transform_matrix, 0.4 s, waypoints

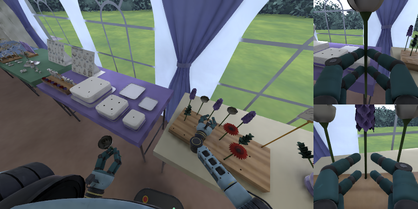R 611 -216 114, 92 -39 -2, -39 -92 -3, 16, tips 19 -16 131, 19 16 131, -19 16 131, -19 -16 131. L 251 253 186, 100 3 6, 3 -100 0, 2, tips 19 9 131, 19 -9 132, -19 -9 131, -19 10 131. Base. Camera 129 21 681, 67 17 -72, 24 -97 0
right matrix: 0.011 -0.393 0.919 0.611 -0.036 -0.919 -0.393 -0.216 0.999 -0.029 -0.024 0.114; gripper: 0.016; thumb: 0.019 -0.016 0.131; index: 0.019 0.016 0.131; middle: -0.019 0.016 0.131; ring: -0.019 -0.016 0.131
left matrix: -0.057 0.033 0.998 0.251 0.002 -0.999 0.033 0.253 0.998 0.004 0.057 0.186; gripper: 0.002; thumb: 0.019 0.009 0.131; index: 0.019 -0.009 0.132; middle: -0.019 -0.009 0.131; ring: -0.019 0.010 0.131
base: 0.000 0.000 0.000

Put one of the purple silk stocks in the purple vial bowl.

right matrix: 0.020 -0.394 0.919 0.652 -0.033 -0.919 -0.393 -0.233 0.999 -0.023 -0.032 0.111
left matrix: -0.057 0.033 0.998 0.251 0.001 -0.999 0.033 0.253 0.998 0.003 0.057 0.186; gripper: 0.000; thumb: 0.019 0.005 0.129; index: 0.019 -0.003 0.129; middle: -0.019 -0.004 0.129; ring: -0.019 0.006 0.129
